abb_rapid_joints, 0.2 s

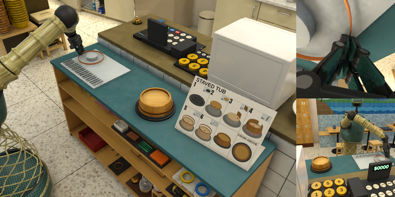R joints 119 11 48 93 99 45 -118, 841 74 42, 36 9 -93, -25 97 0, 2. Torso joints 505. Camera -227 -1496 1052, 59 51 -62, 65 -76 0
MoveAbsJ [118.9,11.3,48.2,93.3,99.1,44.8,-118.3], vmax, fine, tool0;
g_MoveTo 2.0;
Set_torso [505.2];

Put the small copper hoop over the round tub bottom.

MoveAbsJ [121.2,12.5,50.4,93.3,101.9,47.9,-120.9], vmax, fine, tool0;
g_MoveTo 0.0;
